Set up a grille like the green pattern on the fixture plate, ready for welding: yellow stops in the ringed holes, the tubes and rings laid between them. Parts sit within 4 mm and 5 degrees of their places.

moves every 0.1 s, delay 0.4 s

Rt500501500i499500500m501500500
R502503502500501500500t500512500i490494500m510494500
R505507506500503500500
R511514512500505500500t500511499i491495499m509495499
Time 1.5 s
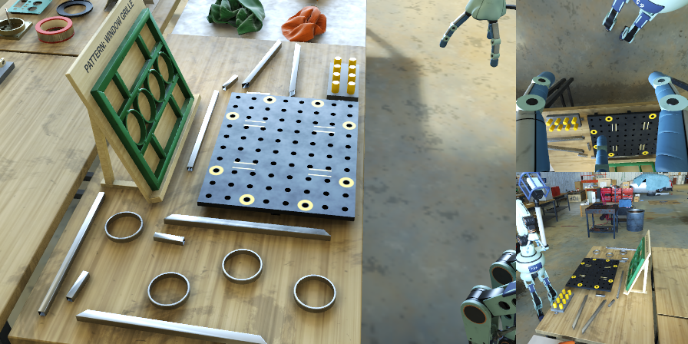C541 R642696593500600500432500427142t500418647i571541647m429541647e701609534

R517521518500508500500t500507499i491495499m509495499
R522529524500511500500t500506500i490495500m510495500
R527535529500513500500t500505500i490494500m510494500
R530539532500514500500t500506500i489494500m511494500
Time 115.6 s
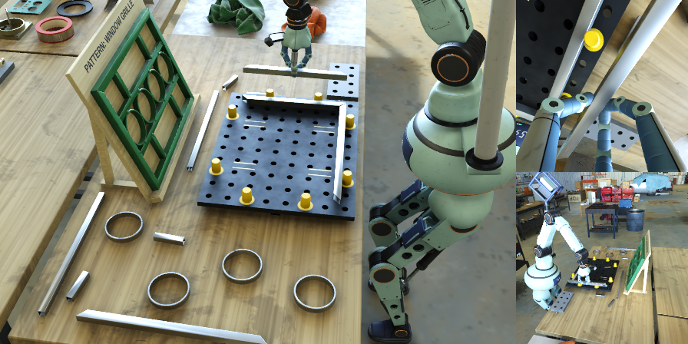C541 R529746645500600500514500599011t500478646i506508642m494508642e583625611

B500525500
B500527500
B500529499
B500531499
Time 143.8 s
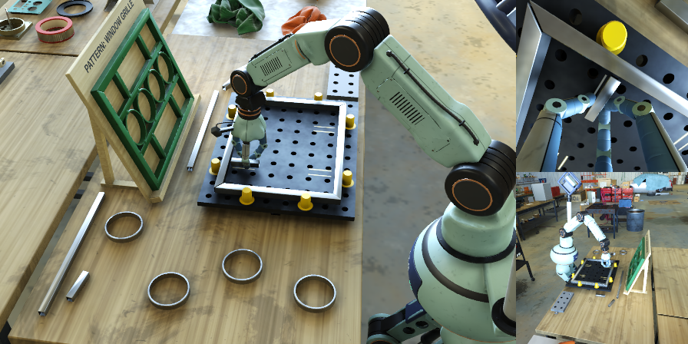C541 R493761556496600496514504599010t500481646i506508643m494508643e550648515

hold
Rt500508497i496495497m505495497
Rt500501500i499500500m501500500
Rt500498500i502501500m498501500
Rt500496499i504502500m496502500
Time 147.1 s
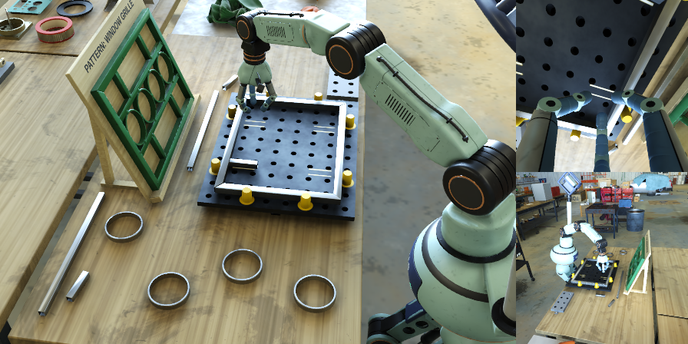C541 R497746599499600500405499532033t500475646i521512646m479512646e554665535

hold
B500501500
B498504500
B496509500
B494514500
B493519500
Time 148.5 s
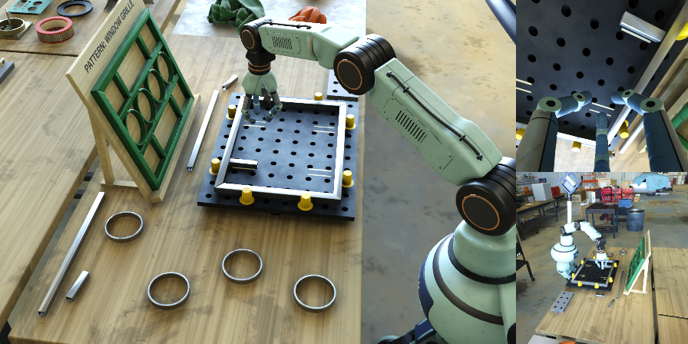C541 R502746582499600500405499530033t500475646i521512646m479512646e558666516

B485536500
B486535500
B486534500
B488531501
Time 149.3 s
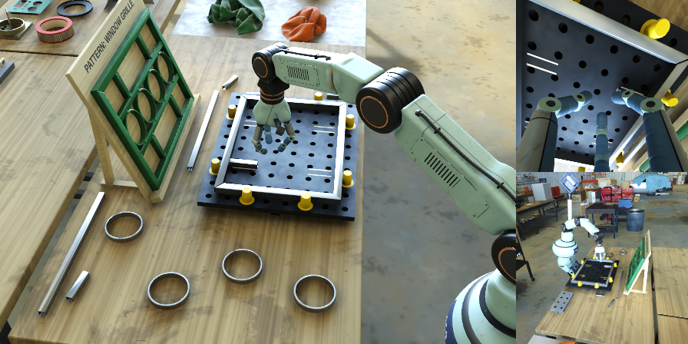C541 R509745551499600500405499530033t500475646i521512646m479512646e565666487

B495512500
B498508500
hold
B500503500
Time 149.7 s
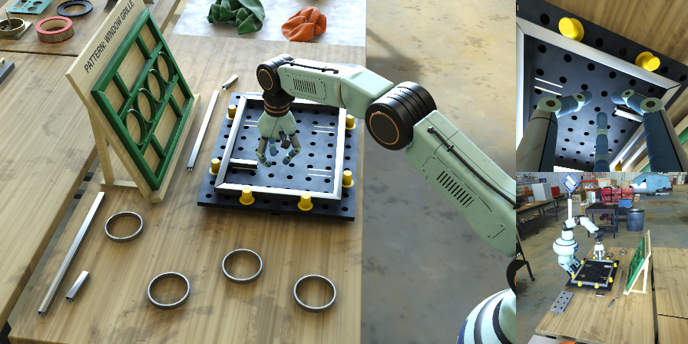C541 R511745539499600500404499530033t500475646i521512646m479512646e568666475

B501508500
B502514500
B503520500
B504524500
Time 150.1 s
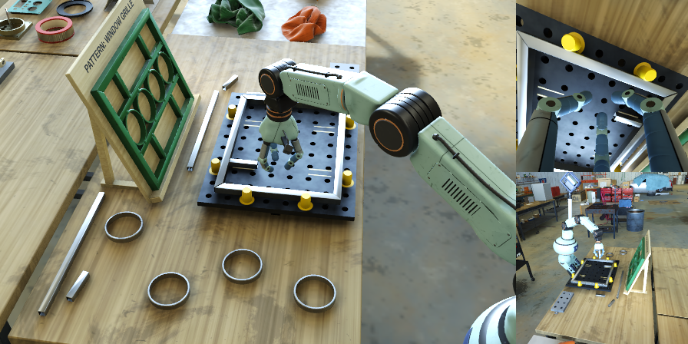C541 R512745535499600500404499530033t500475646i521512646m479512646e569666471

B504528500
B504531500
B505533500
B506535500
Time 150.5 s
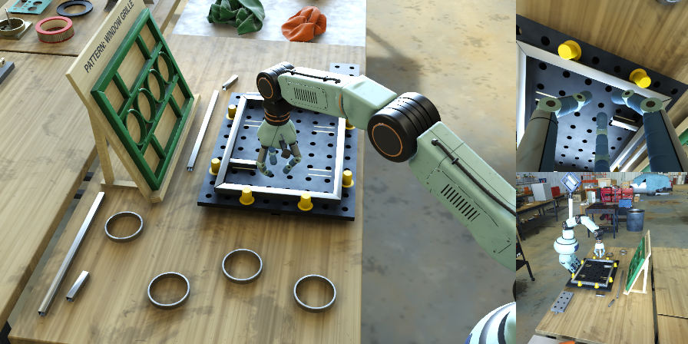C541 R510746530499600500404499530033t500475646i521512646m479512646e567666466

B506536500
B505536500
B505536500
B505534500
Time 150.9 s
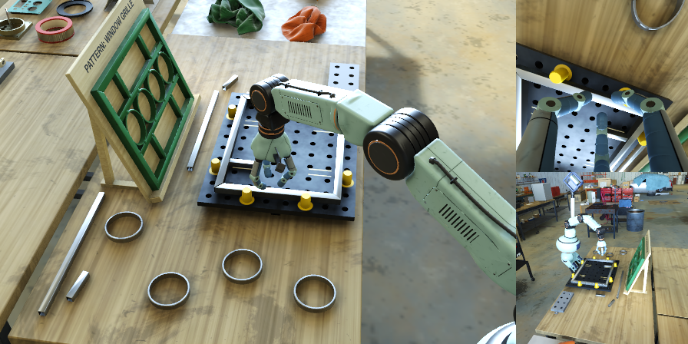C541 R507746518499600500404499530033t500475646i521512646m479512646e563666454

B505531500
B504527500
B503523500
B503519500
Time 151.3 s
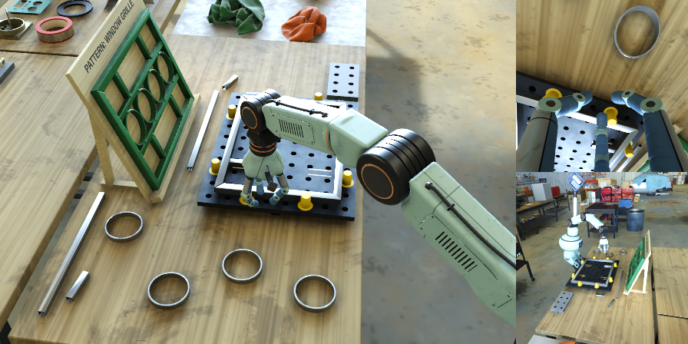C541 R502746502499600500404499530033t500475646i521512646m479512646e559666438

B502514500
B501508500
B501504500
B506505500
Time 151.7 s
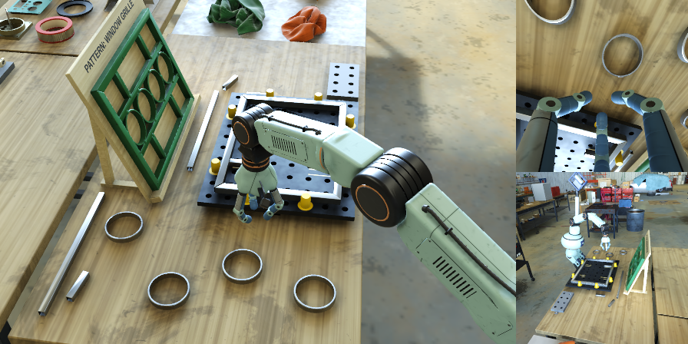C541 R498746490499600500404499530033t500475646i521512646m479512646e555666427

B514511500
B523518500
B531525500
B537530500
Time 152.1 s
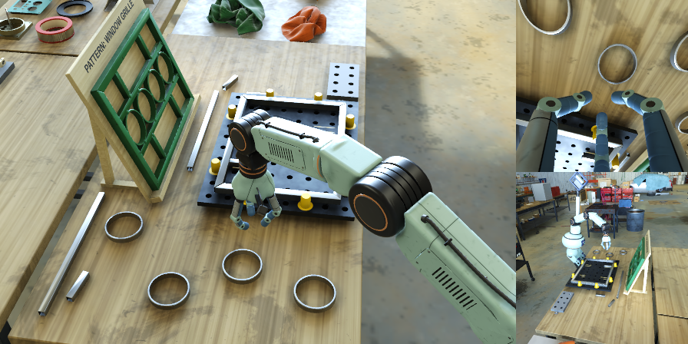C541 R497746486499600500404499530033t500475646i521512646m479512646e554666422

B541532500
B541532500
B540532500
B535528500
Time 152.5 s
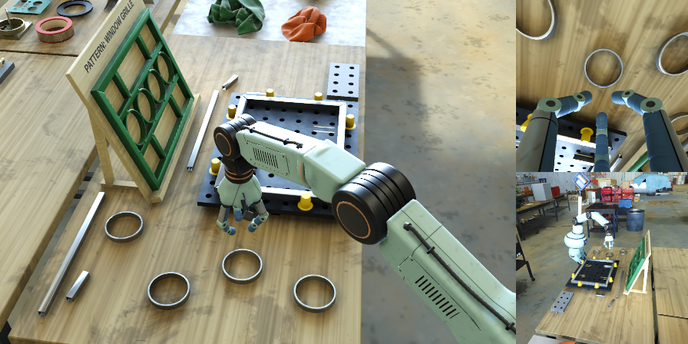C541 R487745481499600500404499530033t500475646i521512646m479512646e544666417

B529524500
B522518500
B513510500
B506503500
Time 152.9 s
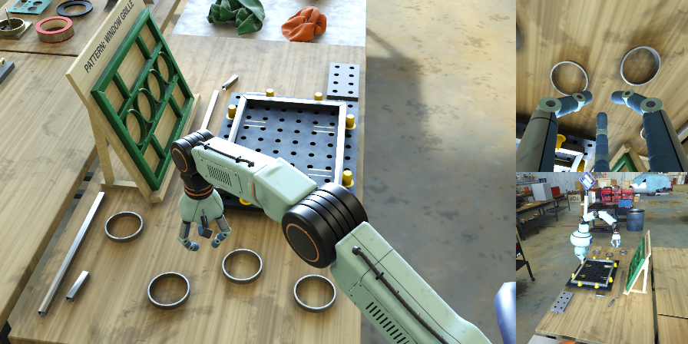C541 R467746469499600500404499530033t500475646i521512646m479512646e524666406

B509501500
B520502500
B534504500
B546506500
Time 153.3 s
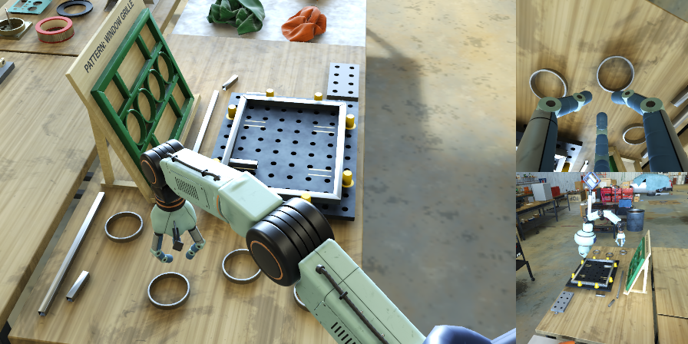C541 R455746462500600500404500530033t500475646i521512646m479512646e512666399

B555507500
B561508500
B563508500
B561508500
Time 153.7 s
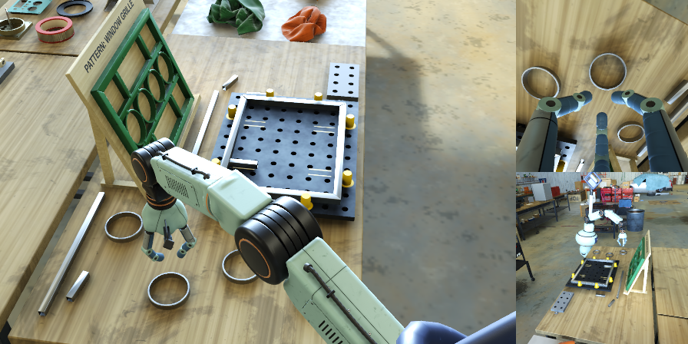C541 R446745463499600500404499530033t500475646i521512646m479512646e499666399

B557507500
B550507500
B541505500
B529504500
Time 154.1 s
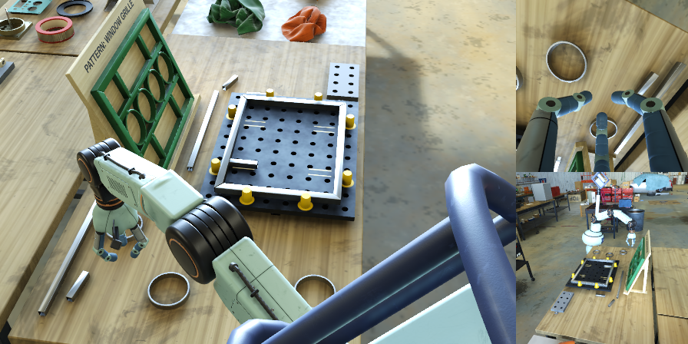C541 R422746464499600500404499530033t500475646i521512646m479512646e479666400

B517502500
hold
hold
hold
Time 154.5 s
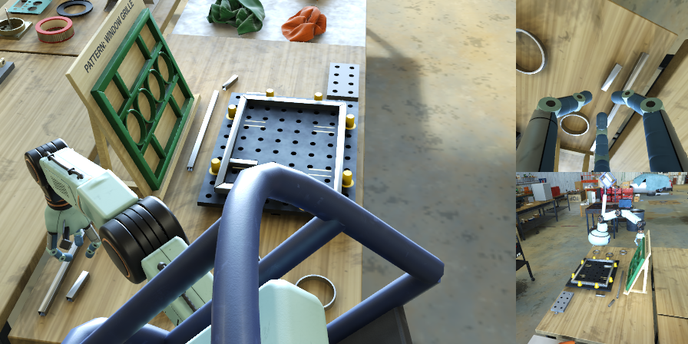C541 R399746464500600500404500530033t500475646i521512646m479512646e457666400

hold
hold
hold
hold
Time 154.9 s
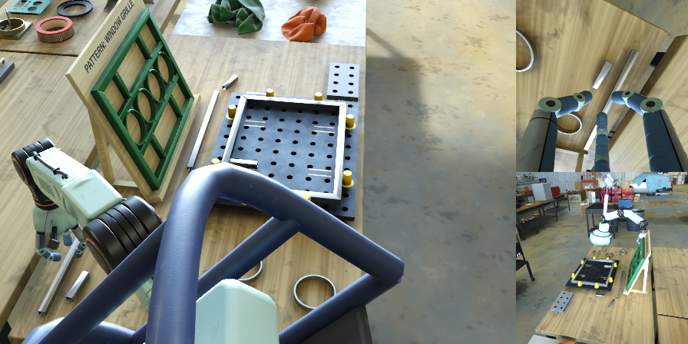C541 R396746464499600500404499530033t500475646i521512646m479512646e452666400

R500507499t500496500i504502500m496502500
R499515499
R499524499
R499532498
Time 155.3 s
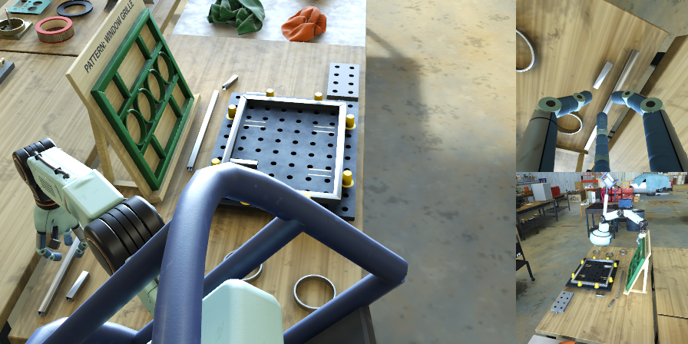C541 R396746464499600500404499530033t500475646i521512646m479512646e453666400

R499536497
R499534498
R500528499
R500522499
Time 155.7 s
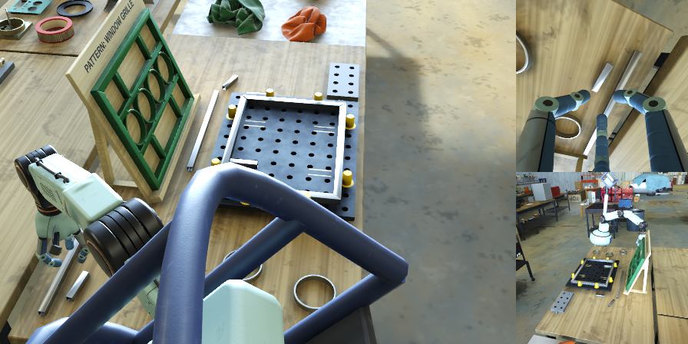C541 R396753464499600500404499530041t500471646i525514646m475514646e451670401

R500517499
R500513500
R500507500
hold
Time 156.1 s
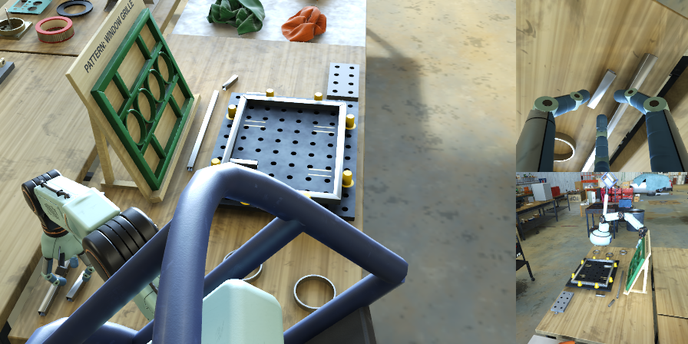C541 R395766463499600500404499530042t500471646i525514646m475514646e450674402

R500500500
hold
Rt500505500i496498500m504498500
Rt500511500i491495500m510495500
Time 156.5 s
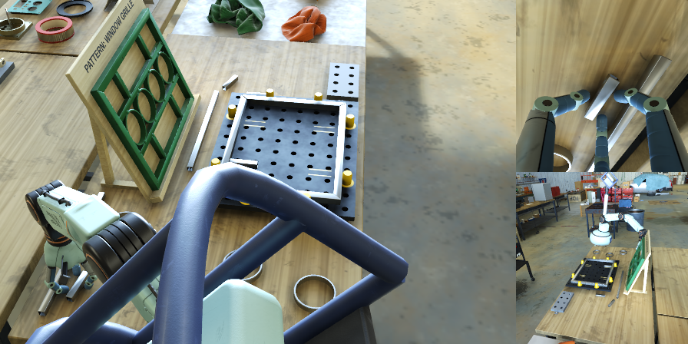C541 R395772463499600500404499530042t500471646i525514646m475514646e449677402

Rt500511500
Rt500510500i491495500m509495500
Rt500504498i495497498m505497498
Rt500508495i490493494m510493494
Rt500514492i484489489m516489489
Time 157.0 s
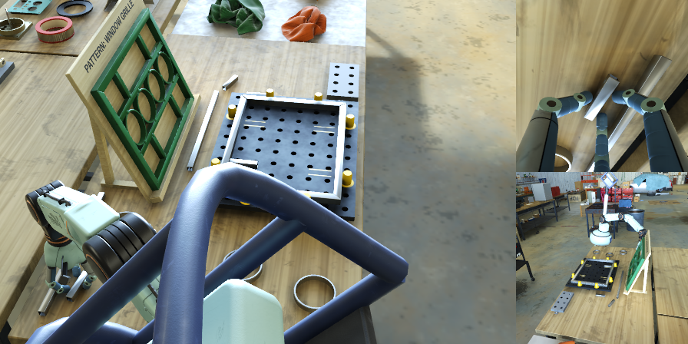C541 R395772463499600500404499530030t500478647i520512646m480512646e449677402

Rt500515492i486490491
R500499500t500517492i491490494m509490494
R500493500i496490497m504490497
R500484500i497489497m503489497
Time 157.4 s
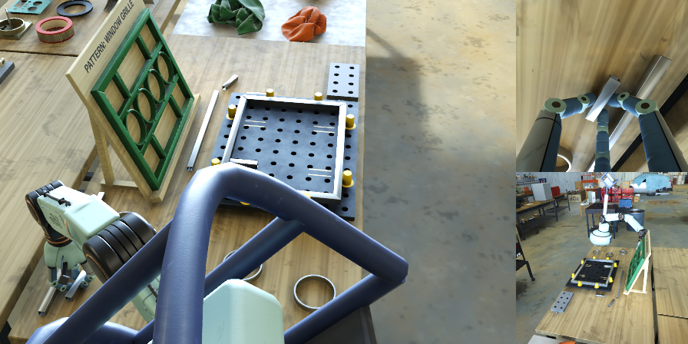C541 R395772463499600500404499530017t500481646i512509644m488509644e449677402

R500474500t500516492
R500465500i498488496m502488496
R501460501500503500500
R502461501500507499500
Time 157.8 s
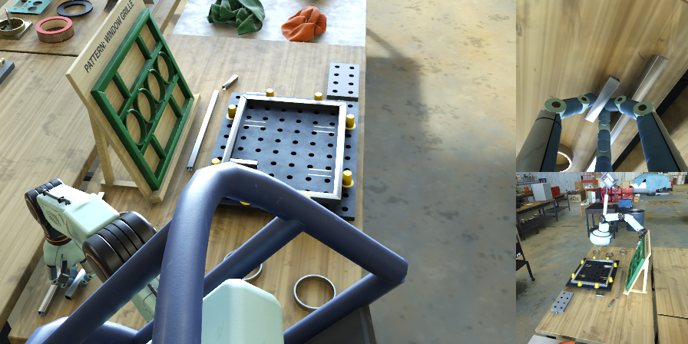C541 R395770463499600500404499530011t500482646i507508642m493508642e449677402

R503471502500513499500i499488496m501488496
R505482502500520500500
R507491503500525500500i500487496m500487496
R507496503500527500500
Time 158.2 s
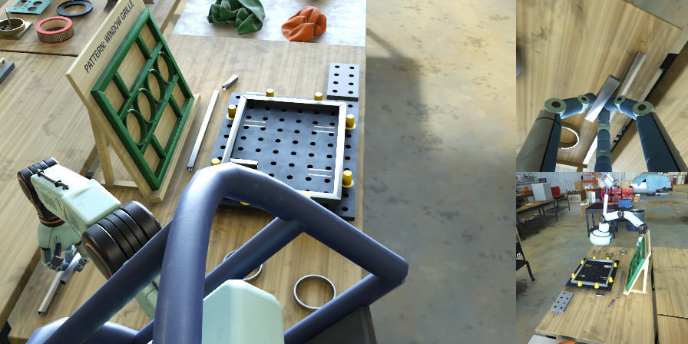C541 R395755463499600500405499533010t500481646i507508643m493508643e451669401

R507499504500528500500
R507499504500528500500t500518491i501487497m499487497
R508498504500529500500
R507498503500528500500i502487498m498487498
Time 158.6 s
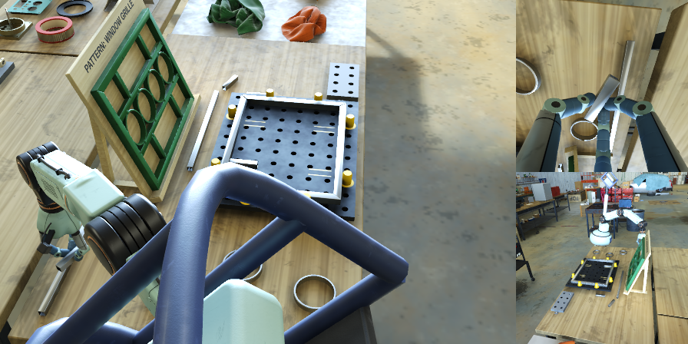C541 R398747464500600501424499564010t500481646i507507642m493507643e453664400

R507498503500528500500
R507498504500527500500
R507498504500526500500
R506499503500524500500
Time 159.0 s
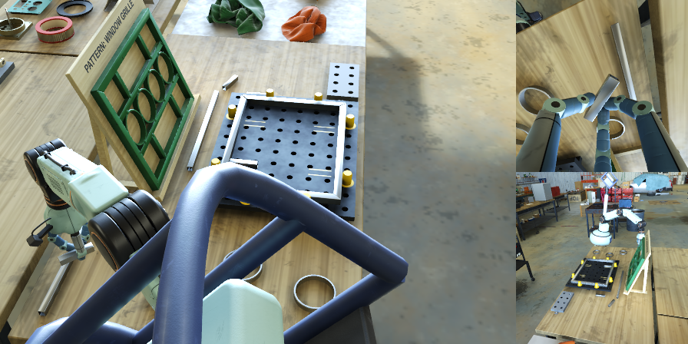C541 R401747466500600501457499590011t500480646i508507643m492507643e455663401

R505499503500520500500
R504499502500516500500
R503499501500511500500t500519490
R502499501500507500500
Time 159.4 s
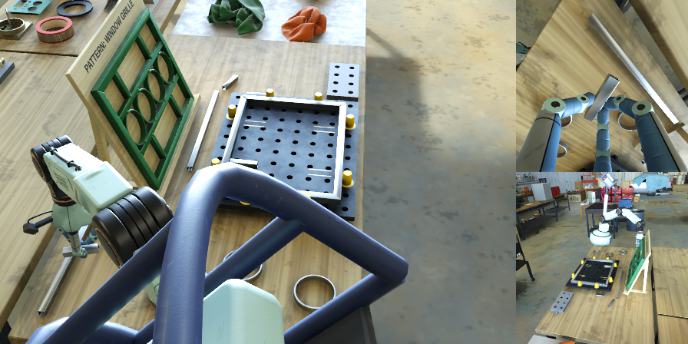C541 R404746468500600500495500600011t500480646i508506643m492507643e456662401

R501499501500504500500
R500500500
hold
hold
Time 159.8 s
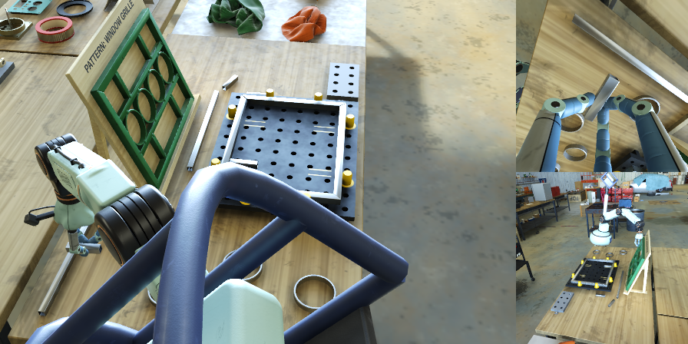C541 R406746468500600500512500599011t500480646i508506643m492507643e457661401

B499500500
B493499500
B482498500
B469497500
B457496500
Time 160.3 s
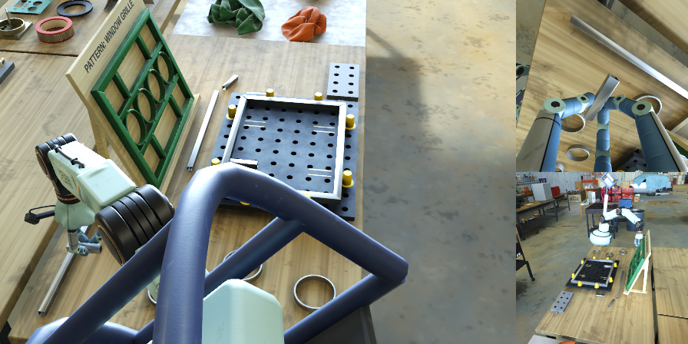C541 R406746468500600500515500599011t500480646i508506643m492506643e457661402

B448495500
B442495500
B438494500
B437494500
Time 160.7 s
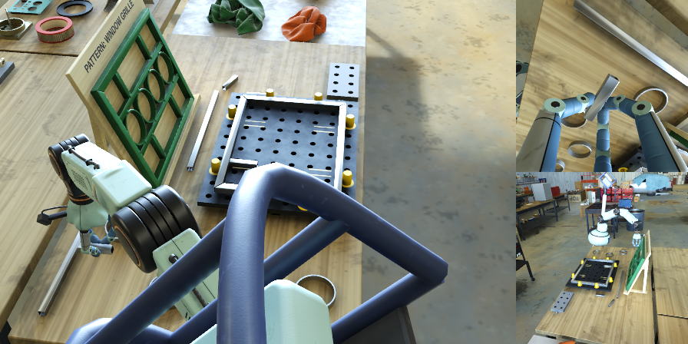C541 R415746468500600500515500599011t500480646i508506643m492506643e464662401

B439494500
B443495500
B450496500
B459496500
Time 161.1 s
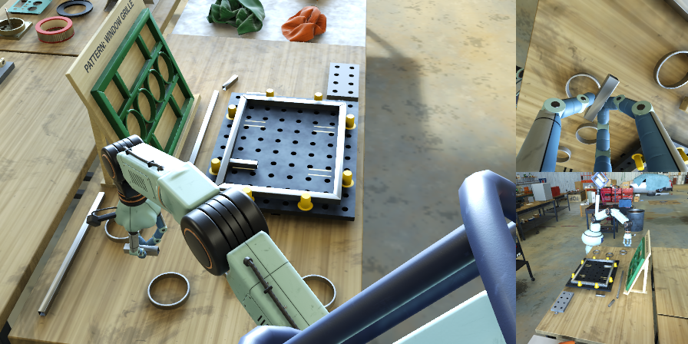C541 R441746466500600500515500599011t500480646i508506643m492506643e489662400

B470497500
B482498500
hold
B497496500
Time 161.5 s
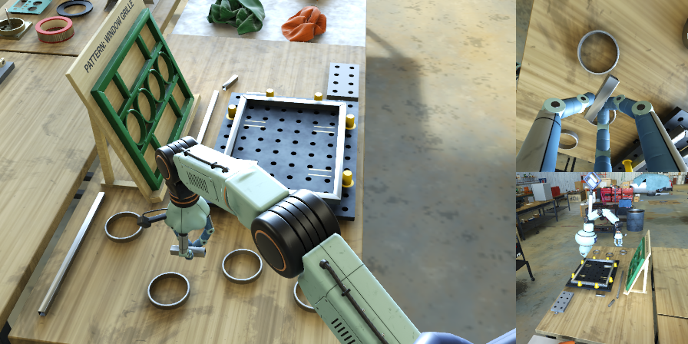C541 R468745465500600500515500599011t500480646i508506643m492506643e518661398

B494491500
B487485500
B482479499
B478474499
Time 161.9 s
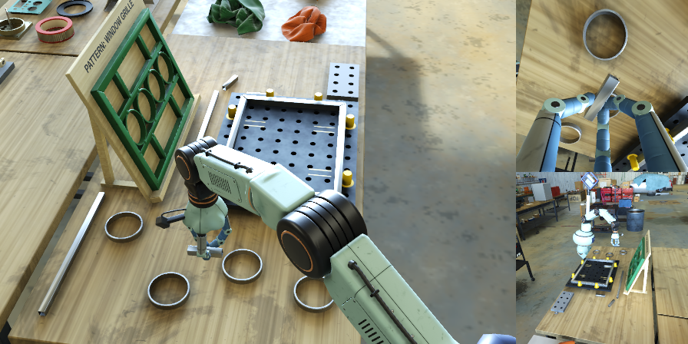C541 R472745465500600501515499599011t500480646i508506643m492506643e524661399

B474470500
B472467500
B471466499
B470464499
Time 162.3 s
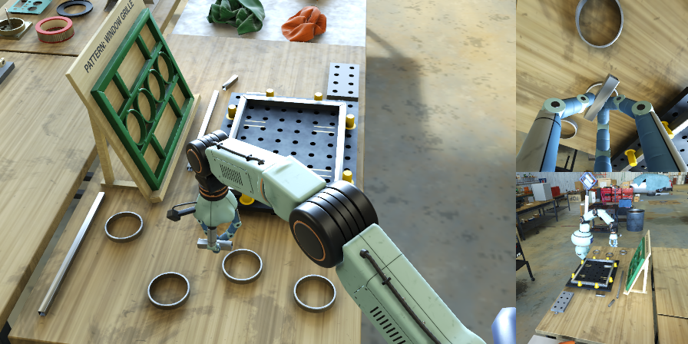C541 R479745471500600501515499599011t500480646i508506643m492506643e529661403

B471465500
B471466500
B473468499
B475471499
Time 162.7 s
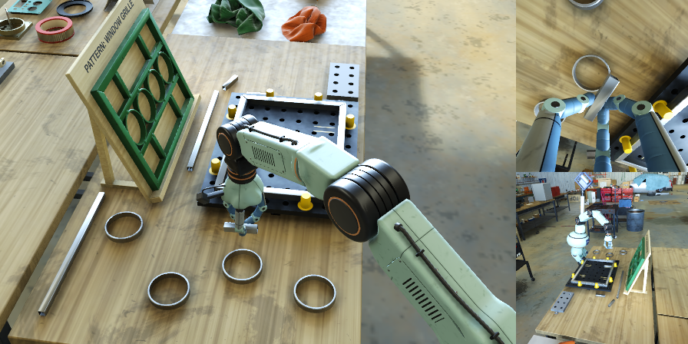C541 R493746484500600500515500599011t500480646i508506643m492506643e543661416

B479475500
B483480500
B487484500
B492490500
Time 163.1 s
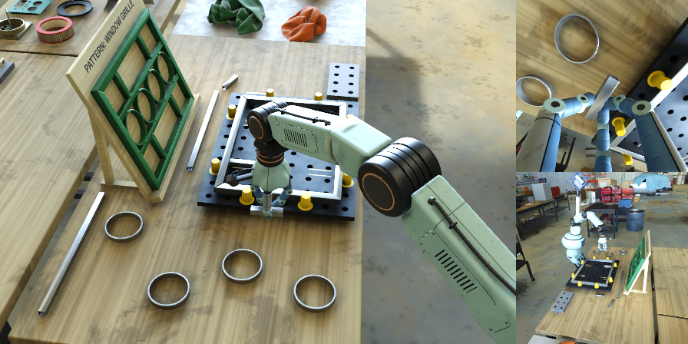C541 R510746498500600500515500599011t500480646i508506643m492506643e561661431

B497496500
B500497500
B500492500
B500486500
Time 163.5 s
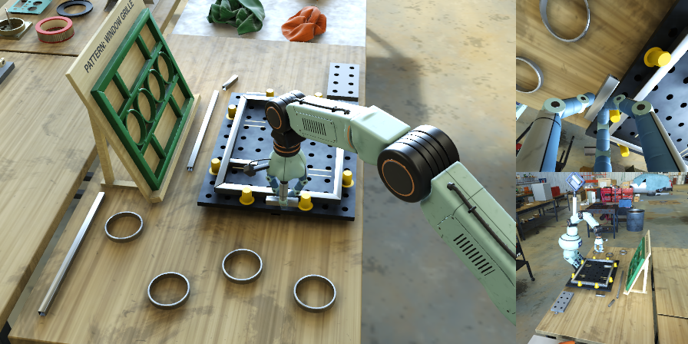C541 R516746504500600500515500599011t500480646i508506643m492506643e567661437

B500479500
B500475499
B500471499
B500467500
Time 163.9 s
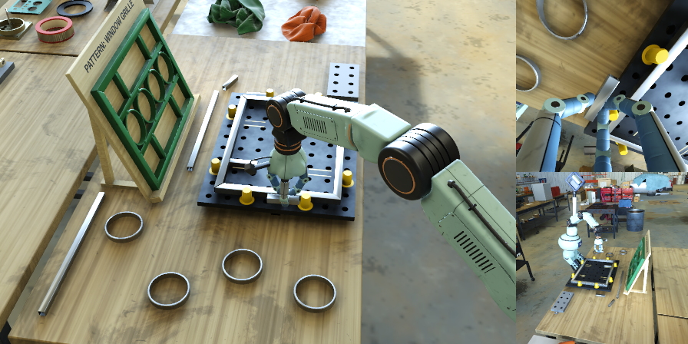C541 R516745506500600501515499599011t500480646i508506643m492506643e568661439

B500465500
B500464500
B500465500
B500466500
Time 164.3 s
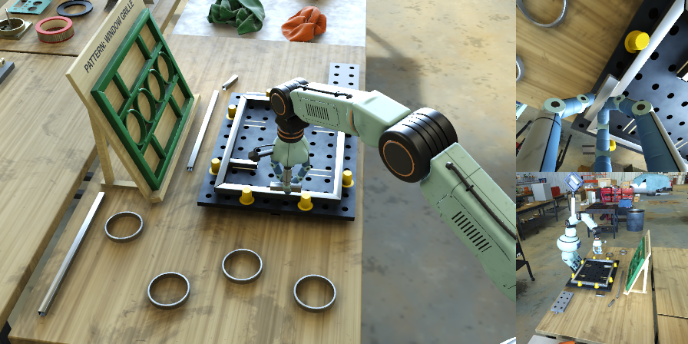C541 R519745519500600501515499599011t500480646i508506643m492506643e570661453

B499468499
B500471499
B500474500
B500479500
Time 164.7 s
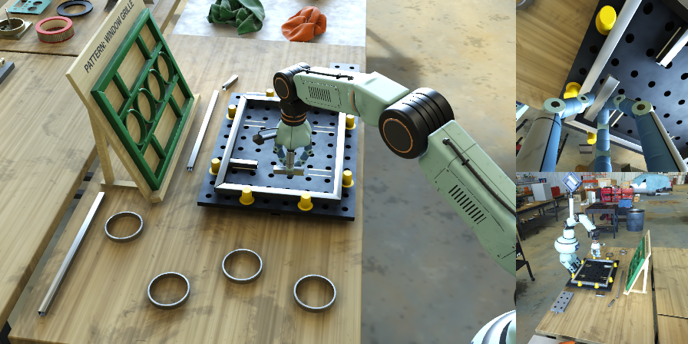C541 R521746533500600500515500599011t500480646i508506643m492506643e572661464

B500485500
B500491500
B500496500
B502497500
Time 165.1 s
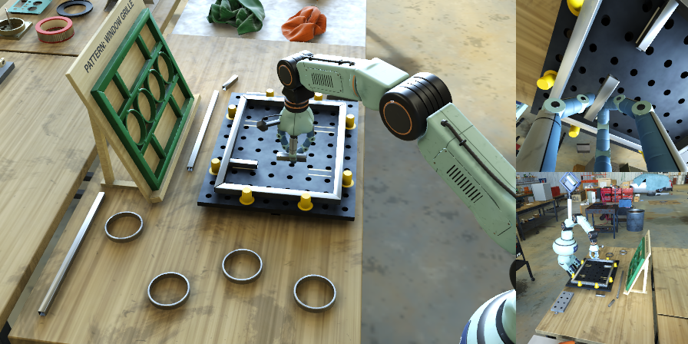C541 R523746546500600500515500599011t500480646i508506643m492506643e574661477

B504493500
B507487500
B510481500
B513477500
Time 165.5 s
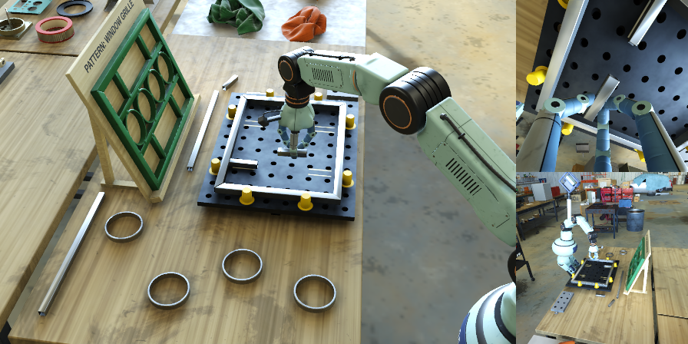C541 R524745549500600500515500599011t500480646i508506643m492506643e574661482

B516473500
B518469500
B519467500
B519465499
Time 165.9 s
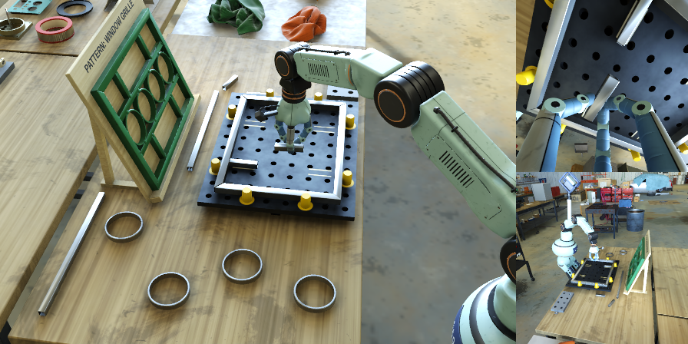C541 R521745555500600500515500599011t500480646i508506643m492506643e573661487

B520464499
B521463500
B520464500
B520465500
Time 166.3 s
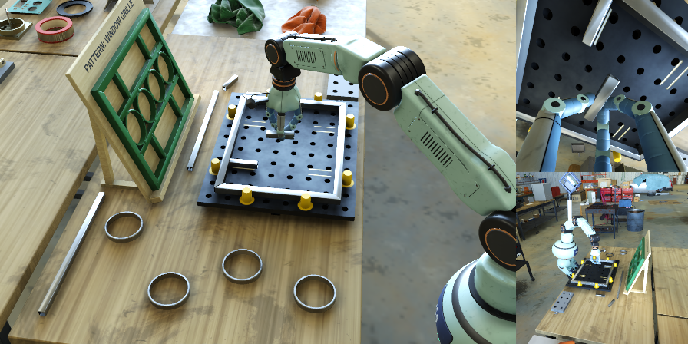C541 R515746572500600500515500599011t500480646i508506643m492506643e566661505

B519468500
B517471500
B515474500
B512478500
